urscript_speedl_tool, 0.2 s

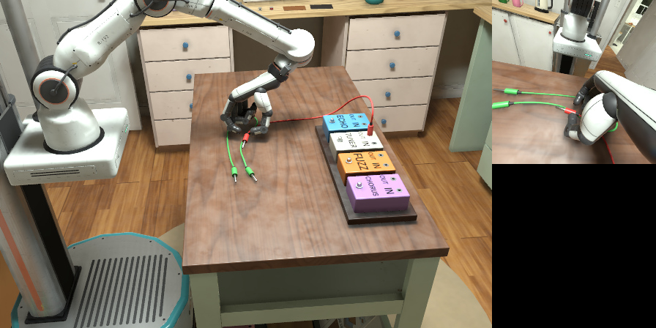R -25 728 1207, -8 94 -32, -97 0 23, 11, tips 24 43 155, 25 90 157, 9 61 105, -14 57 94, -30 55 84. Camera 1605, -2 57 82, 100 3 0

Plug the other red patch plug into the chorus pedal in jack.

speedl(in_tool([-0.016, 0.002, 0.052, 0.00, 0.00, 0.00]), a=5)
rq_move(233)
set_thumb([0.000, 0.000, 0.000])
set_index([0.000, 0.000, 0.000])
set_middle([0.000, 0.000, 0.000])
set_ring([0.000, 0.000, 0.000])
set_little([0.000, 0.000, 0.000])
